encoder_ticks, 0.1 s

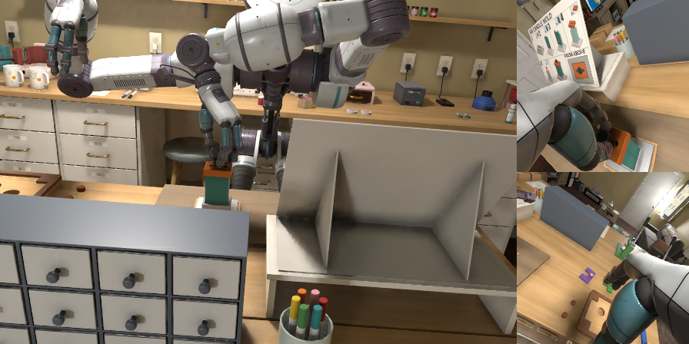R joints 31 77 56 123 89 -106 23, 478 -533 327, 0 0 -100, 100 0 0, 119, tips 21 -13 152, 30 130 154, 6 130 155. L joints 154 6 -105 106 92 -102 142, 633 -132 163, 0 0 -100, -67 -74 0, 16, tips 22 -41 152, 33 -78 154, 8 -76 153. Torso joints 280. Base. Camera 1611 -31 554, -92 0 -40, -3 100 8
2402,2926,2685,3445,3060,840,2308,119,21,-13,152,30,130,154,6,130,155,3802,2113,856,3253,3093,891,3665,16,22,-41,152,33,-78,154,8,-76,153,280,0,0,2048

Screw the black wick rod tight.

2401,2927,2684,3445,3060,841,2309,119,21,-13,152,30,130,154,6,130,155,3792,2172,873,3328,2978,977,3478,0,24,-55,147,32,-69,151,8,-71,151,280,0,0,2048
